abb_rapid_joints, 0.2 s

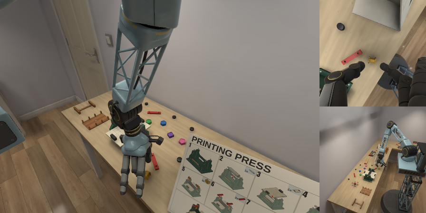R joints 58 64 32 134 60 -40 61, 426 -221 83, 3 -16 -99, -95 -32 3, 42, tips 0 -34 176, 30 121 160, 0 31 178, -30 123 158. Torso joints 750. Base. Camera 148 -519 640, 66 50 -56, 58 -81 -3
MoveAbsJ [58.5,63.6,32.1,134.4,59.8,-40.1,60.8], vmax, fine, tool0;
g_MoveTo 41.8;
Set_thumb [0.0,-34.1,175.7];
Set_index [30.3,121.4,159.9];
Set_middle [0.0,30.9,178.3];
Set_ring [-30.3,123.5,158.2];
Set_torso [749.6];
Set_base [0.0,0.0,0.0];

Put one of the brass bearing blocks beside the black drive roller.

MoveAbsJ [59.8,66.4,32.7,133.7,57.6,-42.6,67.1], vmax, fine, tool0;
g_MoveTo 41.5;
Set_thumb [0.0,-33.8,176.0];
Set_index [30.3,124.8,156.6];
Set_middle [0.0,30.9,178.8];
Set_ring [-30.3,124.9,157.6];
